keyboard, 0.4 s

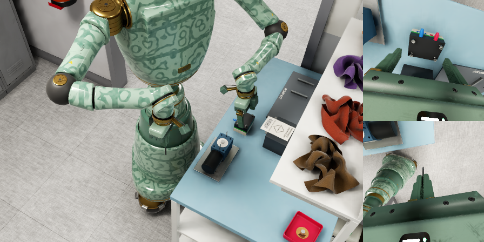R -45 1072 789, 0 100 0, -43 0 -90, 3. L 274 1221 1030, 16 98 -7, 50 -2 87, 97. Base. Camera 1296, 1 77 63, 100 -1 0

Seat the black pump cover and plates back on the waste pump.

R> x3 L> a2 f47 w5 e1
